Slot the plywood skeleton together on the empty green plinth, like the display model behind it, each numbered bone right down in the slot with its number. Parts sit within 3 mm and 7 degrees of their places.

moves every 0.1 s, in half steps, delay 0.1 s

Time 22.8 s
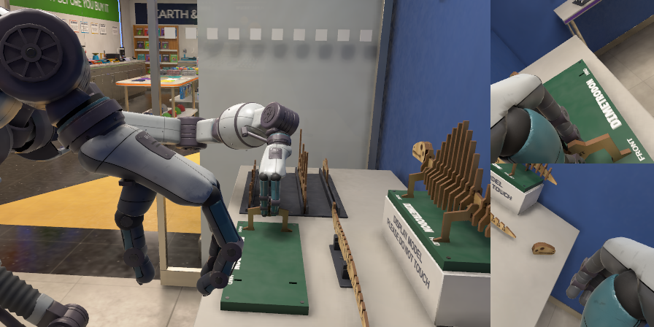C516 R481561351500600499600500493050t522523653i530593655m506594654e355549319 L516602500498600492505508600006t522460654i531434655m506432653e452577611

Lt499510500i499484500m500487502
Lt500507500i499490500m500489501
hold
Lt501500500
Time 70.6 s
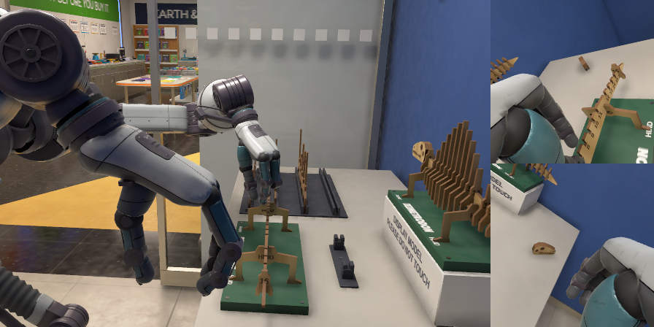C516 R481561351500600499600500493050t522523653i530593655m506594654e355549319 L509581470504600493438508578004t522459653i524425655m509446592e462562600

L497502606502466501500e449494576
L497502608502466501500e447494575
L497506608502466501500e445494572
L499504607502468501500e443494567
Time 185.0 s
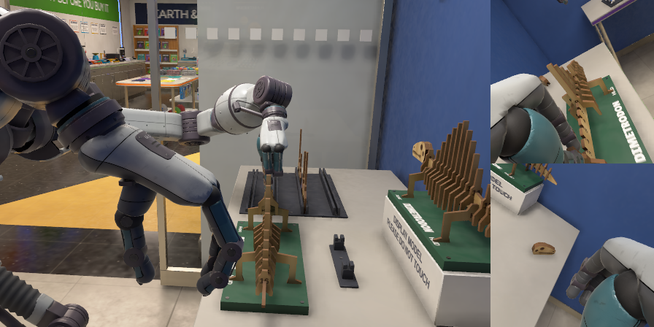C516 R481561351500600499600500493050t522523653i530593655m506594654e355548319 L516583495499599490489510599000t521454653i525432655m509445579e454572610

L500512500
L500510500
hold
hold
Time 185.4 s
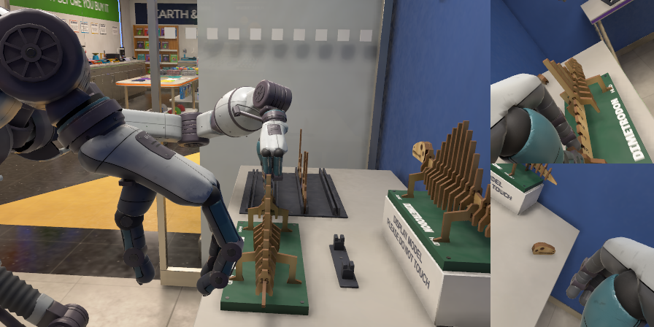C516 R481561351500600499600500493050t522523653i530593655m506594654e355548319 L516586495499599490489510599000t521454653i525432655m509445579e454574610

hold
Lt502494498i501506498
Lt500498499i500502499
Lt500501500i500499500
hold
Lt500501500i500499500
Lt500501500i500499500
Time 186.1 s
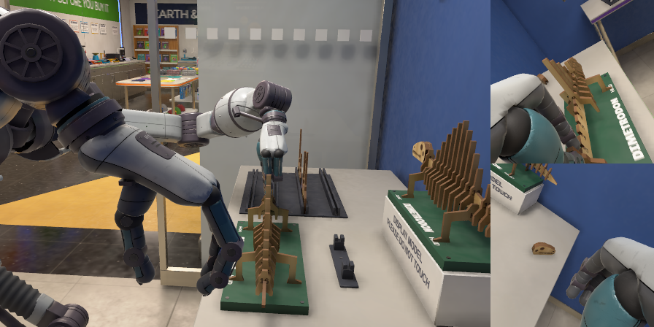C516 R481561351500600499600500493050t522523653i530593655m506594654e355548319 L516586495499599490489510599000t521455653i524431656m509445579e454574610

Lt500503500i499497500
Lt500506500i499493500m500501503
Lt500505500m500503505
Lt500502500i499496499m500501509
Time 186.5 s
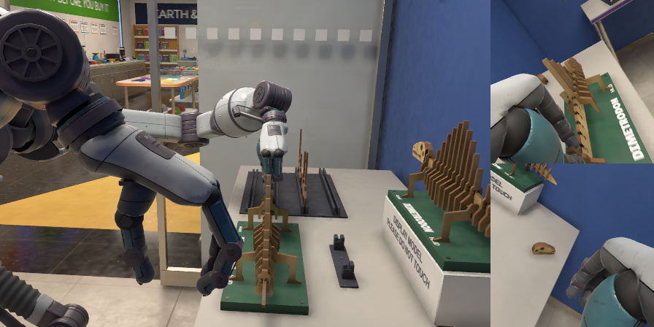C516 R481561351500600499600500493050t522523653i530593655m506594654e355548319 L516586495499599490489510599001t521458653i524428655m509445579e454574610

L500496500t500499500m500500505
L500480500m500500504
L503460503m500500503e504478502
L507448518500496500500e500468509
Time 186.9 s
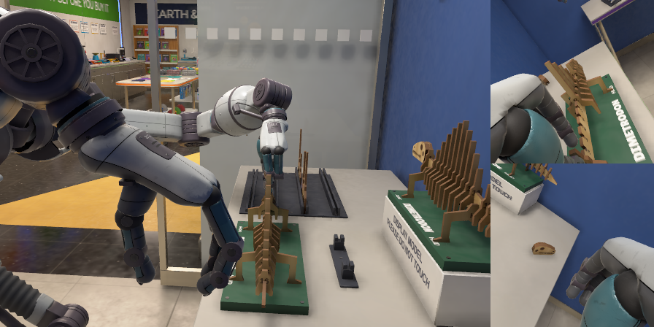C516 R481561351500600499600500493050t522523653i530593655m506594654e355548319 L516583495500599490489510599004t521460653i524424655m509447587e454573610

L511446540500490500500m500500503
L518454563500480500500i500501500m500500503
L524466580500470500500
L527478588501464503500m500499502
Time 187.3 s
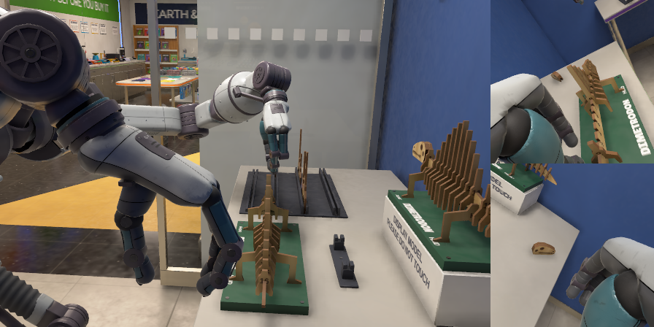C516 R481561351500600499600500493050t522523653i530593655m506594654e355548319 L519573503501599490481510598003t521459653i524424655m509447591e452567614

L528486586502462501500e456482555
L529490584500462500500e454480554
L526492586500464500500
L526494586502464501500
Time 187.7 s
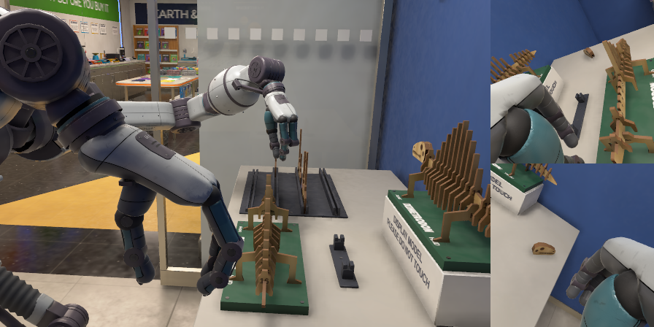C516 R481561351500600499600500493050t522523653i530593655m506594654e355548319 L525570524502599490452510587003t521459653i524425655m509446593e443563626

L528496586503462499500
L528498586503462499500
L526500586502464501500e464488532
L526500586502464501500e465486530
